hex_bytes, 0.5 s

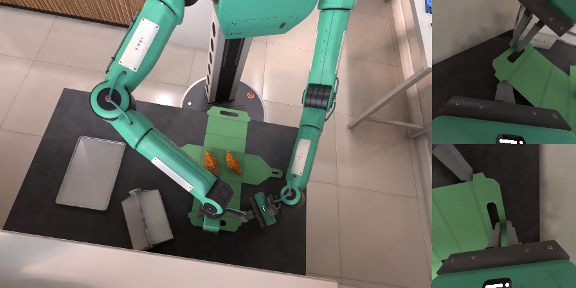R 63 899 67, -4 96 -28, -14 -29 -95, 12. L 166 938 86, -82 47 -32, -37 0 93, 0. Base. Camera 961, 9 93 37, 100 -9 0

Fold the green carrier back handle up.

8017126D970D7FC7F7F8A83E91B774800800800FFF800800800
